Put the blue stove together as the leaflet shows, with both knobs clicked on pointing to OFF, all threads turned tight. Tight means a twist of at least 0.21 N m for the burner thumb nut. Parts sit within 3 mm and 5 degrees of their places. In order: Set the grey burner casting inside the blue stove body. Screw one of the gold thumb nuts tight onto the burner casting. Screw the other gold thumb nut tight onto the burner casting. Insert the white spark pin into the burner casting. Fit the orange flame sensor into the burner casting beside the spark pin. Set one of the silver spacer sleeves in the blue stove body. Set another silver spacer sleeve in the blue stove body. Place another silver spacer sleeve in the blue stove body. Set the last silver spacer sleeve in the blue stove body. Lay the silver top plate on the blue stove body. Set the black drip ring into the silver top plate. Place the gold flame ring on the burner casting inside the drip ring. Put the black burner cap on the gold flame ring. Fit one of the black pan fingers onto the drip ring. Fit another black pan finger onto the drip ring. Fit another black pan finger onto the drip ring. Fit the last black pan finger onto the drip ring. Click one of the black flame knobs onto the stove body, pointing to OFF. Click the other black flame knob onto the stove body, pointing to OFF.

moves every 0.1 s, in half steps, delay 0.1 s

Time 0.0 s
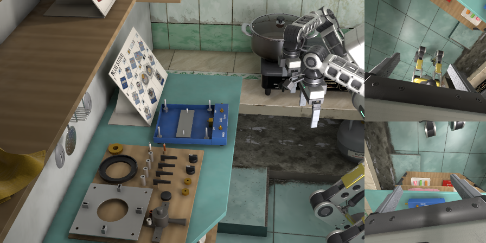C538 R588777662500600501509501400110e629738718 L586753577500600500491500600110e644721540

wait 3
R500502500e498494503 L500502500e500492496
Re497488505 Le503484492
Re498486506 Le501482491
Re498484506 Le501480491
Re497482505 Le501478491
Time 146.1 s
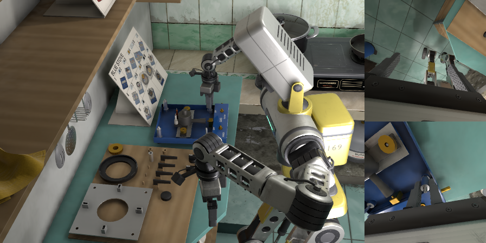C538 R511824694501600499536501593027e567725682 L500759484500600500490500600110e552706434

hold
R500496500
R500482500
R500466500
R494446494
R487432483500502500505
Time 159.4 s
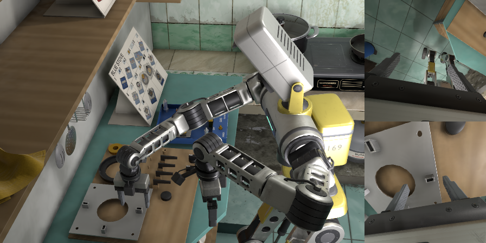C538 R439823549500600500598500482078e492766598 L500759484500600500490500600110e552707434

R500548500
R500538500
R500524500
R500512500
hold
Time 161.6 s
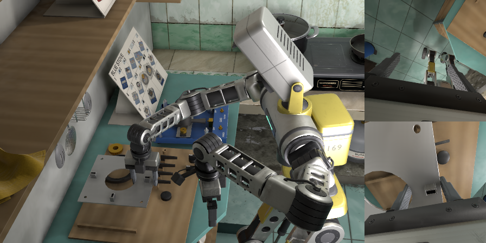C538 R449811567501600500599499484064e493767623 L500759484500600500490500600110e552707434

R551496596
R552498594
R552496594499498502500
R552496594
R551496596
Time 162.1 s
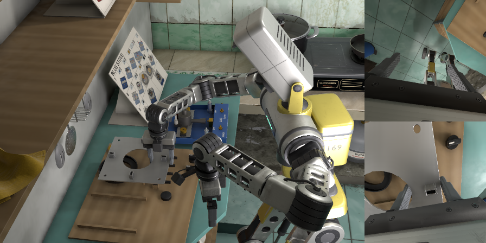C538 R463810593501600500599499485064e506769650 L500759484500600500490500600110e552707434

R551498596
R549498595
R550496593502498504500
R550496593
R550496593
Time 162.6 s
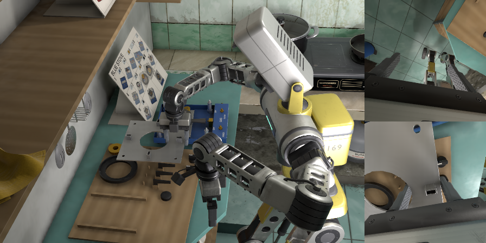C538 R479810621501600500599499487064e531758675 L500759484500600500490500600110e552707434

R550496593502500501500
R550496593
R549496595
R549496595501500503500
R551496596
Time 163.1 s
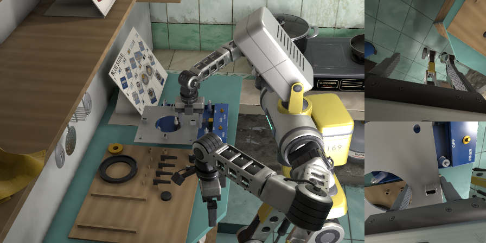C538 R493810647501600499599498488064e554734683 L500759484500600500490500600110e552707434

R549496595503500502500
R544500584
R538506571
R524514548501500503500
R512520526
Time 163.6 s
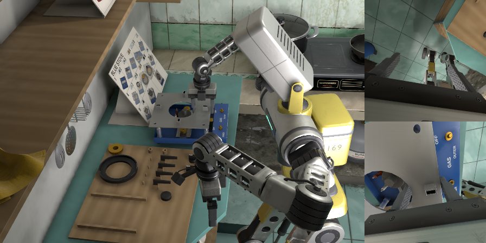C538 R504811667502600500599498488064e565720681 L500759484500600500490500600110e552707434

R505514510
hold
hold
hold
R498496499501500506500
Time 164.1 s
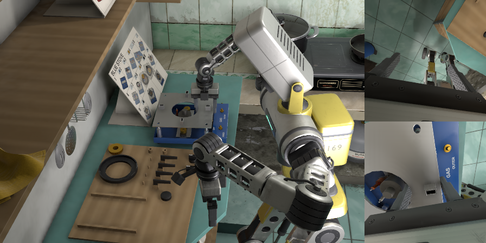C538 R506814671502600500599498488064e565719681 L500759484500600500490500600110e552707434

hold
R498504499501498506500
R498510496500498507500
R498512496
R498508499
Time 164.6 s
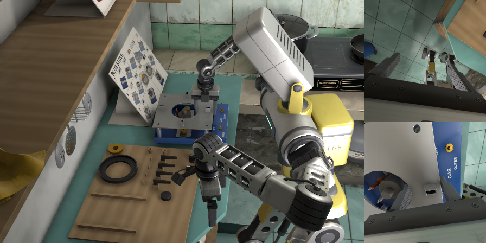C538 R506817670499600500599501489064e565720681 L500759485500600500490500600110e552707434

R500506500
R500506500
R498508499
R497510501
R498508499
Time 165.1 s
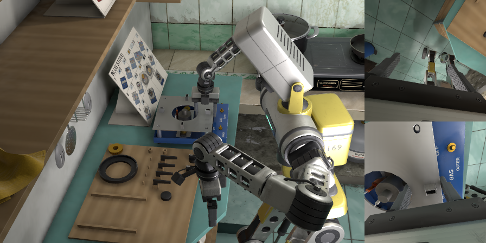C538 R506820671498600500599502489064e563721681 L500759485500600500490500600110e552707434

R500506500
hold
hold
hold
R498500499500500500510
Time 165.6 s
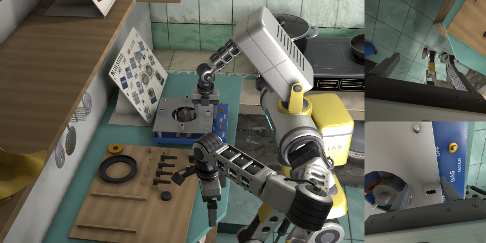C538 R506821671499600500599501489064e563722681 L500759484500600500490500600110e552707434

hold
hold
hold
R502492501
R502476501
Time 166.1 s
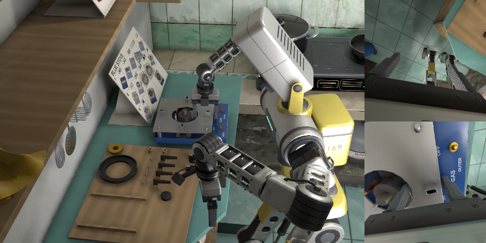C538 R506821670499600500599501489074e563722681 L500759484500600500490500600110e552707434

R498454499
R496432495500502500500
R483426482500504500460
R460436458500506500460e494516506
R440458441500508500463
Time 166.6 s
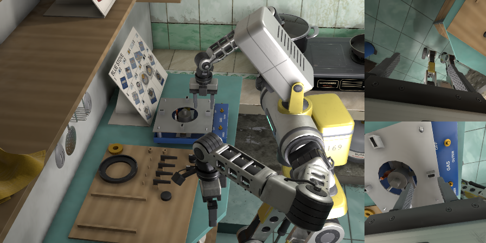C538 R503805668499600500599501487040e567717680 L500759484500600500490500600110e552707434

R429478432500508500500
R427492428498508499500
R426500425500508500500
R425502424500508500500
R424500426500508500500
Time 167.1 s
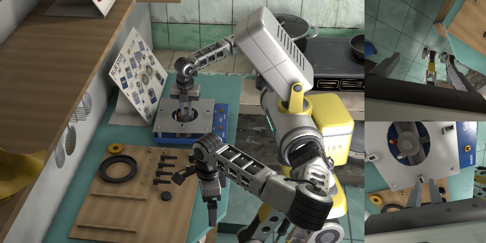C538 R482801647499600500598501479019e545744682 L500759484500600500490500600110e552706434

R425500427500508500500
R426502425500508500500e403568444
R425502424500508500500e408546440
R425500424500508500500e412536433
R426500425500506500500
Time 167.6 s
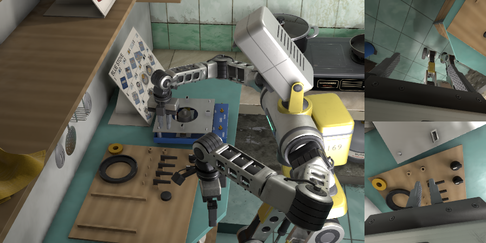C538 R461801626500600500596500471019e519762666 L500759484500600500490500600110e552707434

R426500425499506502500
R425504427499508502500
R425510427500508500500
R430524430502508501500
R438544437501508503500
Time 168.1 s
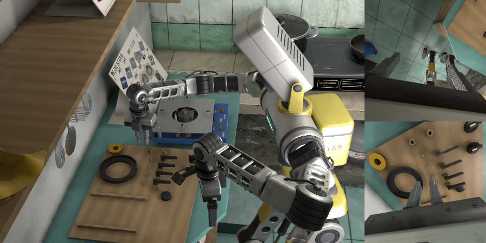C538 R442802608500600500594500465019e503765648 L500759484500600500490500600110e552707434

R452562456499508502500
R473574479499506502500
R490570494499506502500
R500554500499506502500
R502532501
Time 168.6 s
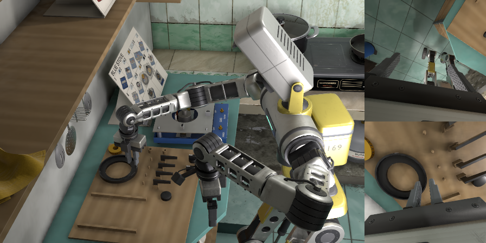C538 R434819600500600500591500459019e497768634 L500759484500600500490500600110e552707434

R501514503
hold
hold
hold
R499514497
R499530497
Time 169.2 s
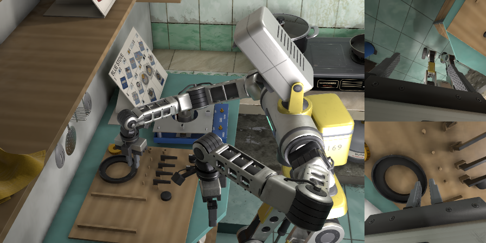C538 R434822600499600500591501458019e498770634 L500759484500600500490500600110e552707434

R499538497
R500538500
R500530500
R500520500
hold
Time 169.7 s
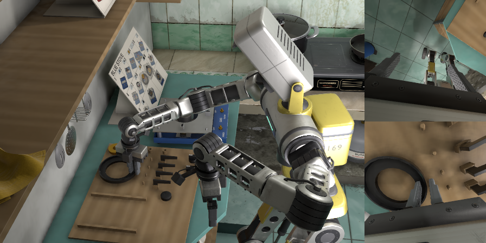C538 R434831600499600500591501458019e499773632 L500759484500600500490500600110e552707434

R500502500
R500500500500500500481
hold
hold
hold
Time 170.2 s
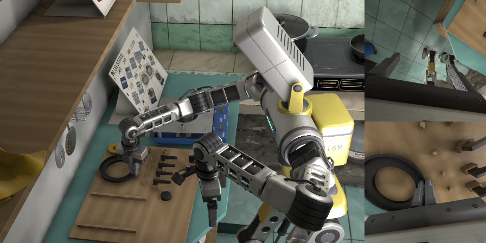C538 R434831600500600500591500458003e499773632 L500759484500600500490500600110e552707434

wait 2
R500484500
R500464500
R499440502
R502424504500498500500
R518416516500496500500
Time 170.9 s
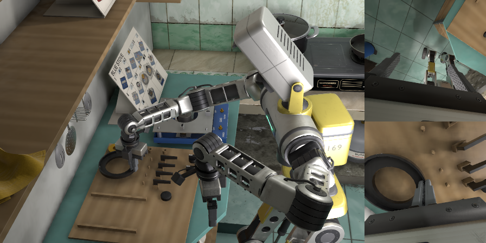C538 R434824600500600500591500458003e498771634 L500759484500600500490500600110e552707434

R535418534
R552436552500498500500
R564456564
R571476571501496498500
R573486572
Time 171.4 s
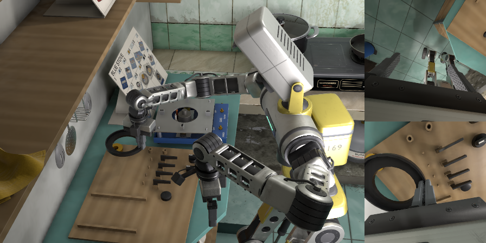C538 R445806610499600500592501460003e504766649 L500759484500600500490500600110e552707434

R575494573500498500500
R575498573500498500500
R574500575
R574500575501498498500
R575500573500496500500
